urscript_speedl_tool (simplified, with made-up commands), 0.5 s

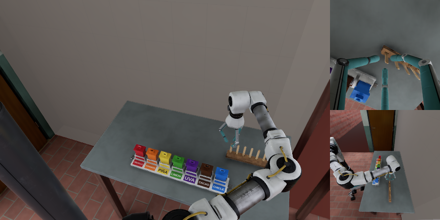R 261 999 754, 0 100 0, 92 0 -39, 30, tips 0 -22 200, 19 11 200, -19 11 200. Base. Camera 1131, -6 70 71, 100 8 0

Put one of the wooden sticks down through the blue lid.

speedl(in_tool([0.000, 0.000, 0.007, 0.00, 0.00, 0.00]), a=5)
rq_move(211)
set_thumb([0.000, 0.000, 0.000])
set_index([0.000, 0.000, 0.000])
set_middle([0.000, 0.000, 0.000])
set_base([0.000, 0.000, 0.000])
